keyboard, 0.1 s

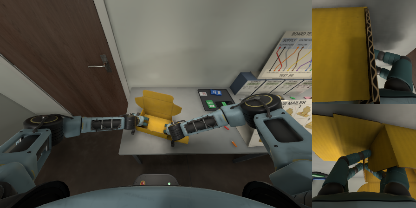R 107 658 305, 4 88 47, -99 -1 10, 0, tips 19 8 121, 19 21 130, -19 7 124, -19 -7 124. L -106 668 386, 15 81 56, -95 -4 31, 11, tips 19 13 108, 19 -15 106, -19 -12 107, -19 14 108. Base. Head 0 52. Camera 1454, 0 79 62, 100 0 0

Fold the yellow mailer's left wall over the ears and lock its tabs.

L> r3 x1 ring 0 -2 0
